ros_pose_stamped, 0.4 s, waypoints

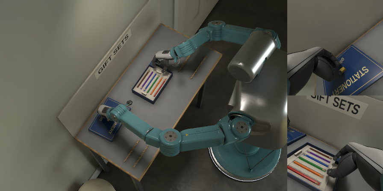R 594 -2 82, 9 37 -92, 98 -18 2, 21, tips 15 21 124, 16 72 126, 7 43 74. L 735 338 52, 0 0 -100, -100 8 0, 19, tips 16 -30 123, 24 -64 124, 7 -64 124. Base. Camera 194 831 1799, 22 -35 -91, -91 -40 -7
right_pose: {position: {x: 0.5937, y: -0.0015, z: 0.0817}, orientation: {x: -0.754, y: -0.628, z: -0.156, w: 0.116}}
right_gripper: {position: 0.0213}
right_thumb: {thumb_x: 0.0148, thumb_y: 0.0213, thumb_z: 0.1244}
right_index: {index_x: 0.0155, index_y: 0.0720, index_z: 0.1257}
right_middle: {middle_x: 0.0066, middle_y: 0.0431, middle_z: 0.0736}
left_pose: {position: {x: 0.7353, y: 0.3379, z: 0.0522}, orientation: {x: 0.679, y: -0.734, z: -0.001, w: 0.001}}
left_gripper: {position: 0.0186}
left_thumb: {thumb_x: 0.0158, thumb_y: -0.0303, thumb_z: 0.1232}
left_index: {index_x: 0.0236, index_y: -0.0638, index_z: 0.1244}
left_middle: {middle_x: 0.0066, middle_y: -0.0641, middle_z: 0.1242}
base: {forward: 0.0000, left: 0.0000, turn_left: 0.000}

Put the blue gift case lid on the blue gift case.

right_pose: {position: {x: 0.5936, y: -0.0015, z: 0.0817}, orientation: {x: -0.754, y: -0.628, z: -0.156, w: 0.116}}
right_gripper: {position: 0.0218}
right_thumb: {thumb_x: 0.0149, thumb_y: 0.0210, thumb_z: 0.1245}
right_index: {index_x: 0.0155, index_y: 0.0718, index_z: 0.1257}
right_middle: {middle_x: 0.0066, middle_y: 0.0432, middle_z: 0.0738}
left_pose: {position: {x: 0.7355, y: 0.3377, z: 0.0502}, orientation: {x: 0.679, y: -0.734, z: -0.003, w: -0.002}}
left_gripper: {position: 0.0260}
left_thumb: {thumb_x: 0.0154, thumb_y: -0.0267, thumb_z: 0.1244}
left_index: {index_x: 0.0237, index_y: -0.0676, index_z: 0.1254}
left_middle: {middle_x: 0.0066, middle_y: -0.0677, middle_z: 0.1248}
base: {forward: 0.0001, left: -0.0001, turn_left: 0.000}
